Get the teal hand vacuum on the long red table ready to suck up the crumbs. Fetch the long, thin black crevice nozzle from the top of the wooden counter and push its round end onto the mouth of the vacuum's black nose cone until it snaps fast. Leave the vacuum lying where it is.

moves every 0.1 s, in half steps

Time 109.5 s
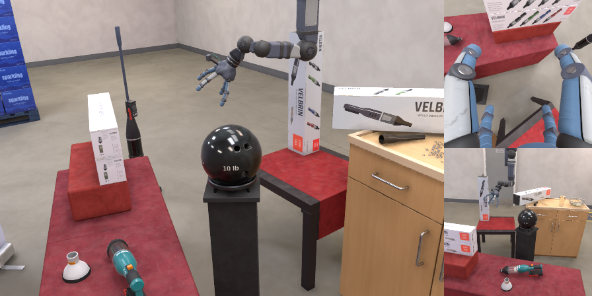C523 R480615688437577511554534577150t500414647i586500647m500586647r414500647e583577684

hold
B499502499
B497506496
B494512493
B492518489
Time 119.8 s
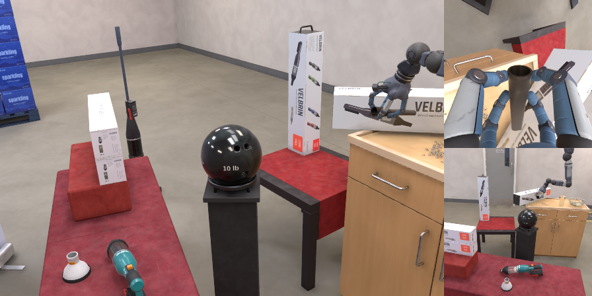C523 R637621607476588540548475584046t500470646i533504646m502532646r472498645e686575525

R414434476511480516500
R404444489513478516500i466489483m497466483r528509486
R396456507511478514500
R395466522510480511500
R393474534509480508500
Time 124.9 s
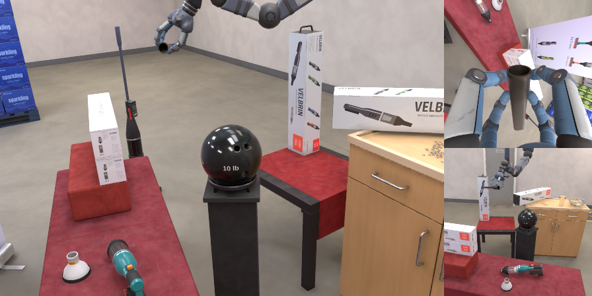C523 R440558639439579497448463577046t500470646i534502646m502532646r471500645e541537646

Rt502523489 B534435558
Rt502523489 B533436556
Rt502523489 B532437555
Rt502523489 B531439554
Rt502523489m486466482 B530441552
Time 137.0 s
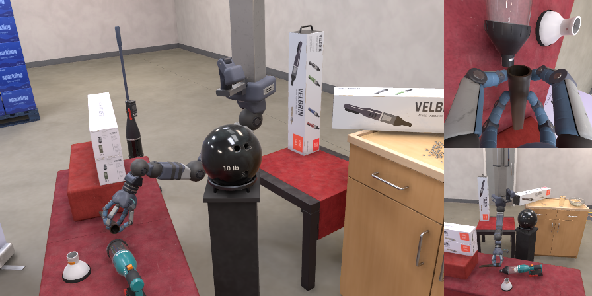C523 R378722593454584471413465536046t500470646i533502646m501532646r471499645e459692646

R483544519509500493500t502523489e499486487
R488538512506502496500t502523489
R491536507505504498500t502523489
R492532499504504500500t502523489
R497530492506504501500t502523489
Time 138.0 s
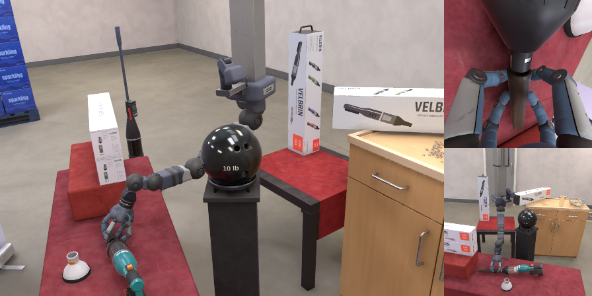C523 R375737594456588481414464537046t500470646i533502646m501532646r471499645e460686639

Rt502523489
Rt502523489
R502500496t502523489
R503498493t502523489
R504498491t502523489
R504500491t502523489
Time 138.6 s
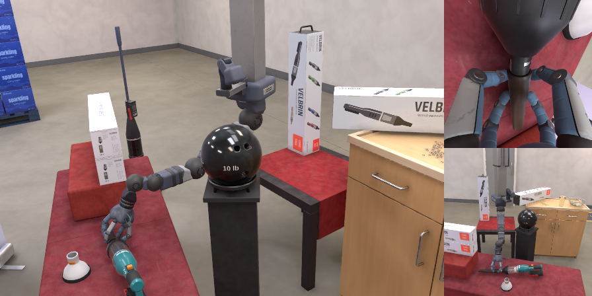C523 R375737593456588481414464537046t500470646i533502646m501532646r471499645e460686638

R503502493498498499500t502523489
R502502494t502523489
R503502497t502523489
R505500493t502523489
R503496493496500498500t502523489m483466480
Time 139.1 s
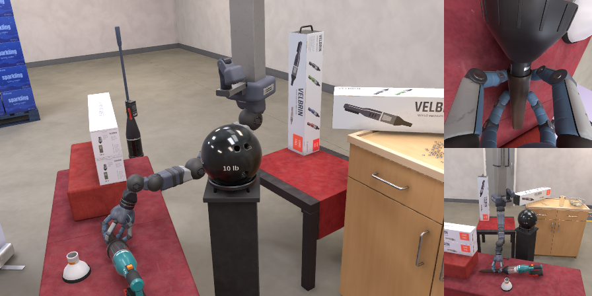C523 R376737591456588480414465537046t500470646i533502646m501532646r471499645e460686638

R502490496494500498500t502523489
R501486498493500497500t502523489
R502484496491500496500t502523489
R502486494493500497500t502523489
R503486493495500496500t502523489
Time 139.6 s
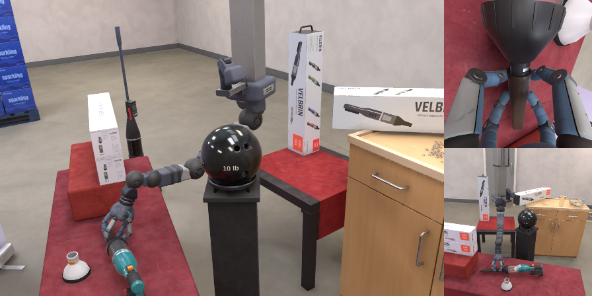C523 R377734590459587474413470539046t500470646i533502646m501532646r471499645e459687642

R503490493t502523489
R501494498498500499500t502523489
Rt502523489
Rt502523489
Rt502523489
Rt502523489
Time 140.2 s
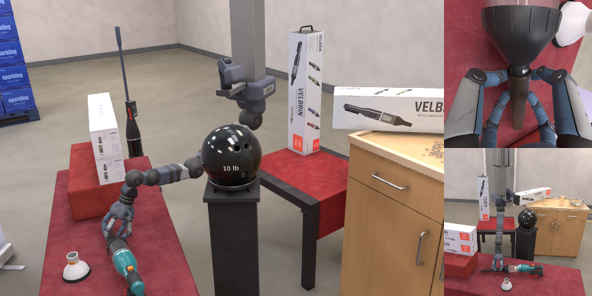C523 R377733589460588473413472539047t500470646i533502646m501532646r471499645e458687642

R502498496t502523489
R505498489t502523489
R507496483t502523489
R511494481t502523489
R511494481t502523489
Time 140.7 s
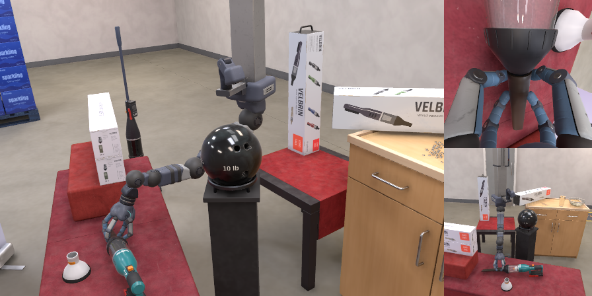C523 R379732586460587473413472539047t500470646i533502646m501532646r471499645e459686640

R507496483t502523489
R506498487t502523489i466481481
Rt502523489
R504500495t502523489
R499502502t502523489
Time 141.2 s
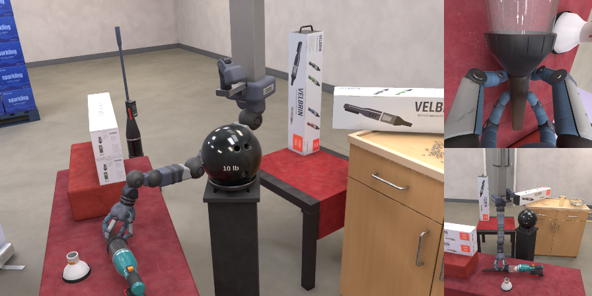C523 R379732585459587474413471539047t500470646i533502646m501532646r471499645e460685639

R498506506498500499500t502523489
R496508509496500498500t502523489r528518484
R495508511496500498500t502523489
R494508508496500498500t502523489
R495506507t502523489
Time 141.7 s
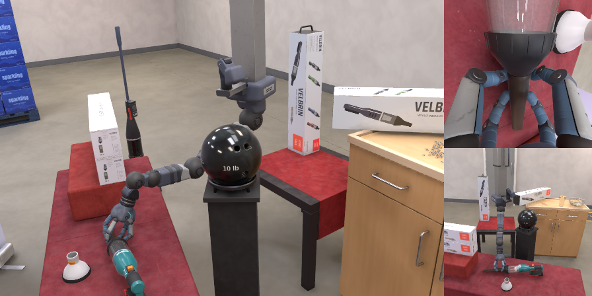C523 R379734586460587471412473540046t500469646i533502646m501532645r471499645e458687641

Rt502523489
Rt502523489
Rt502523489
Rt501521491i466486482m487467482r528514486
Rt501510496i483494494m495484494r513505495
R498502504t500499500i500500501m500500501r500501500
R499502502i501500500m500501500r499501500
R500502500m499501500
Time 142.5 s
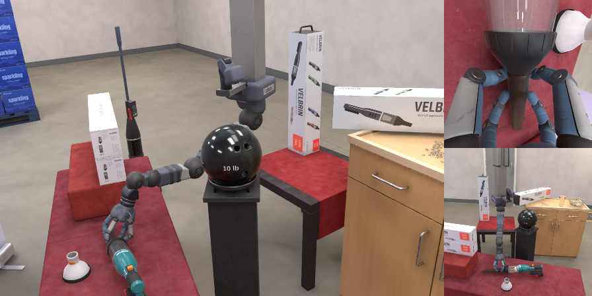C523 R379734586460587471412473540050t500467646i535503647m502533646r470497646e458687642

Rt500500499i500499499m498501499r499502500
R500500500t500499500i501499500m498502500r498502500
Rt500494500i505498500m498506500r492502500
R500498500t500489500i510497500m497511500r486503500
R504492502t500485500i515497500m498516501r483502501
R507484505t500488500i513498500m499514501r486501501
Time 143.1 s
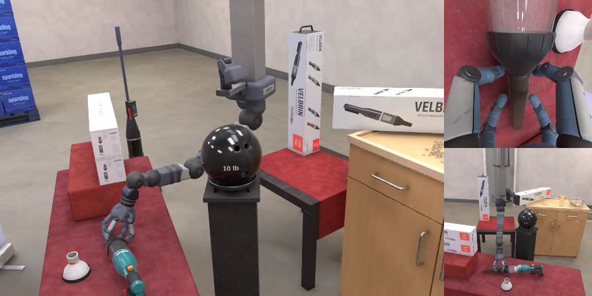C523 R379733586460587471412473540071t500457646i544501646m500543646r458500646e459687642

R513468510t500491500r490500500
R521450516502502501500i503500500m500504500r495500500
R522434518504502502500
R524424515
R520420513502500501500
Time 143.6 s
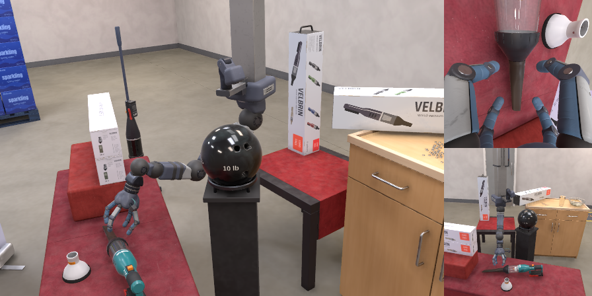C523 R384721590459587473413472541088t500448646i552500646m500552647r449500646e460690642

R518426510
R511444509502502501500
R507462505
R504480502
hold
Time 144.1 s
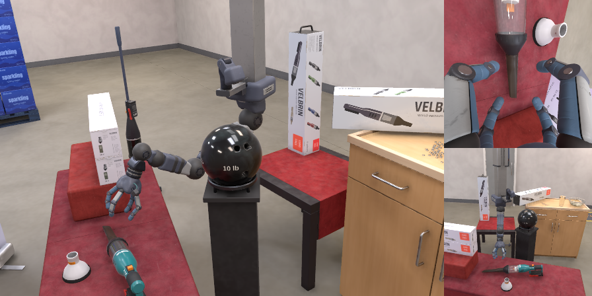C523 R387706592458587474414471541088t500448646i552500646m500552647r449500646e459687641

R500500500
hold
hold
hold
hold
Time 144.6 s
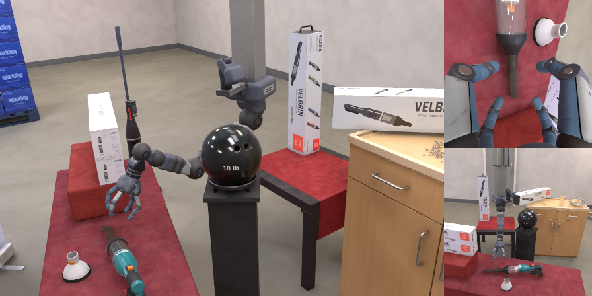C523 R387706592459587474414471541088t500448646i552500646m500552647r449500646e459687641

hold
hold
hold
hold
hold
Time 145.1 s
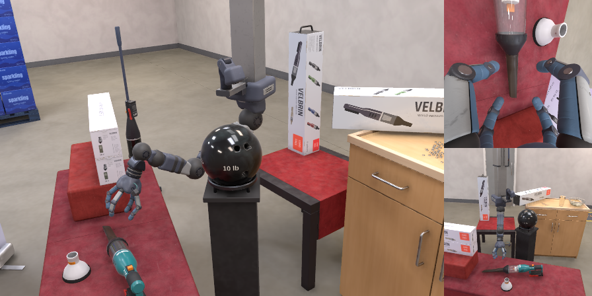C523 R387706592459587474414471541088t500448646i552500646m500552647r449500646e459687641

done
